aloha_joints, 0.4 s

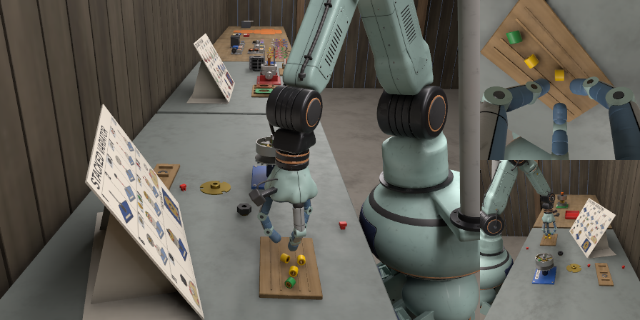R joints -45 13 125 -13 36 128, 250 269 61, 0 0 -100, 29 -96 0, 28, tips 0 -22 147, 19 11 147, -19 11 146. Torso joints 192. Base. Camera 306 1012 512, 5 -93 -37, -100 -5 0
[-0.785, 0.222, 2.180, -0.226, 0.620, 2.234, 0.19, 0.000, -0.022, 0.147, 0.019, 0.011, 0.147, -0.019, 0.011, 0.146, 0.192, 0.000, 0.000, 0.000]

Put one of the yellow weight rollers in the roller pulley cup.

[-0.772, 0.289, 2.197, -0.256, 0.535, 2.257, 0.20, 0.000, -0.022, 0.147, 0.019, 0.011, 0.146, -0.019, 0.011, 0.146, 0.192, 0.000, 0.000, 0.000]
